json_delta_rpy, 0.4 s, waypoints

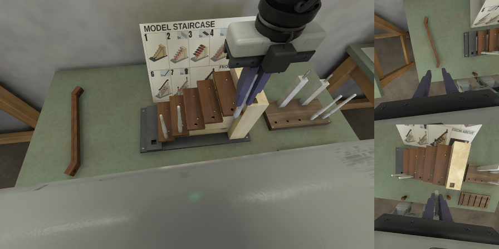R 344 -168 1027, 0 -1 -100, -3 -100 1, 12. L 390 380 1078, 1 0 -100, 0 -100 0, 35. Base. Head -8 62. Camera 134 -9 1335, 47 -6 -88, -14 -99 0

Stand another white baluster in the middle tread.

{"right": {"position": {"x": 40.5, "y": 91.8, "z": -47.7}, "rotation": {"roll": 0.5, "pitch": -0.2, "yaw": 0.0}, "grip": 0.00}, "left": {"position": {"x": 0.2, "y": 0.1, "z": -0.3}, "rotation": {"roll": -0.1, "pitch": 0.0, "yaw": 0.0}}, "head": {"pan": 0.0, "tilt": -0.1}}
